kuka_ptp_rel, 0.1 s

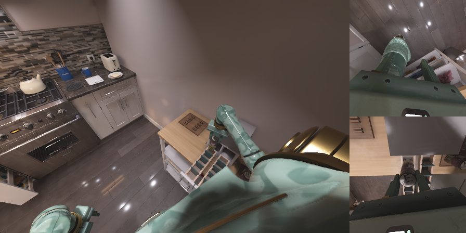R joints -5 27 19 107 82 -140 108, 295 -450 1082, -2 -1 -100, -89 -45 2, 40. L joints -8 24 -20 115 61 -121 124, 272 235 1017, 0 -1 -100, 82 -57 1, 71. Torso joints 620. Base. Head -31 45. Camera 83 -43 1661, 61 -37 -70, -52 -85 0

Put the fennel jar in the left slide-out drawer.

R: PTP_REL {A1 0.14, A2 -0.25, A3 0.05, A4 -1.64, A5 -2.27, A6 2.48, A7 -2.68}
R: GRIP(30.5)
